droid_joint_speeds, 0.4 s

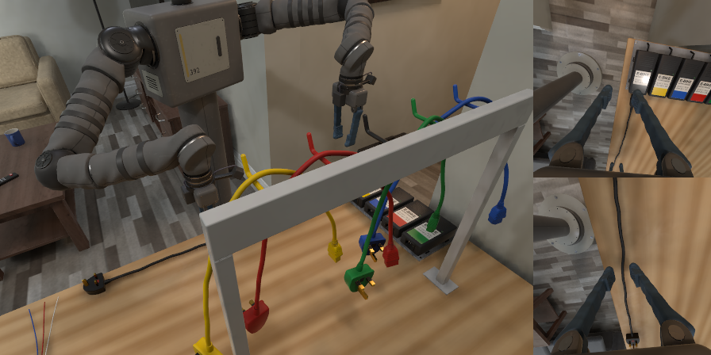R joints 39 53 -44 114 111 -129 19, 455 -302 54, 0 0 -100, 96 -28 0, 30. L joints 100 36 -106 98 126 -95 162, 541 160 156, 0 -1 -100, 96 -28 0, 40. Camera 995 -589 659, -59 54 -60, 70 71 -5

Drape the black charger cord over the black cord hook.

[-0.20, -0.08, 0.08, -0.09, -0.26, 0.12, 0.04, 0.76, 0.00, 0.00, 0.00, 0.00, 0.00, 0.00, 0.00, 0.68]
